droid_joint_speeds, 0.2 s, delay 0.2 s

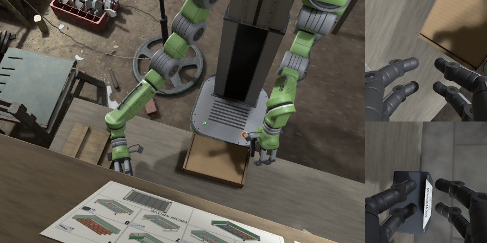R joints 25 27 14 39 104 -64 -80, 755 -284 80, 85 50 -15, 13 9 99, 23, tips 19 -20 146, 18 20 147, -18 20 146, -18 -21 146. L joints -6 -28 85 71 45 -131 83, 525 162 182, 40 0 -92, -79 -50 -35, 19, tips 18 18 147, 18 -17 146, -18 -18 146, -18 18 147. Torso joints 728. Base. Camera 948 31 1400, -36 -14 -92, -32 95 -2

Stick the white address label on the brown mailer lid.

[-0.01, 0.05, -0.03, -0.04, 0.02, 0.01, -0.03, 0.93, 0.000, 0.012, 0.000, 0.000, -0.016, -0.002, 0.000, -0.014, 0.000, 0.000, 0.011, 0.000, 0.00, -0.01, 0.01, 0.01, 0.00, 0.00, 0.00, 0.84, 0.000, 0.000, 0.000, 0.000, 0.000, 0.000, 0.000, 0.000, 0.000, 0.000, 0.000, 0.000, 0.000, 0.000, 0.000, 0.00]
